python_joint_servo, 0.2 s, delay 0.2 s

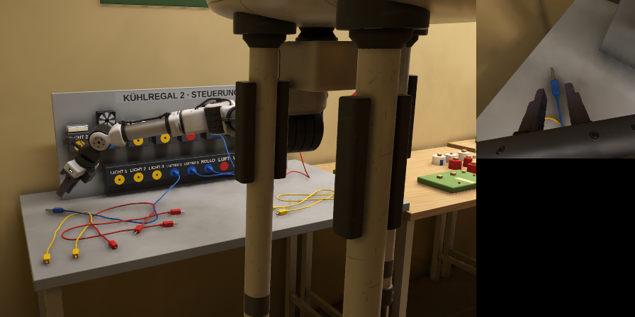R joints 7 87 -100 68 78 -42 21, 897 390 74, 43 47 -77, 73 -68 -1, 28. Torso joints 679. Base. Camera -566 554 508, 86 -45 -24, -46 -89 0
arm.servo_j([0.118, 1.511, -1.745, 1.181, 1.358, -0.729, 0.369])
arm.gripper.move(0.028)
torso.move(0.679)
base.move(0.000, 0.000, 0.000)

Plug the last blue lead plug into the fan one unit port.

arm.servo_j([0.069, 1.474, -1.741, 1.101, 1.358, -0.711, 0.337])
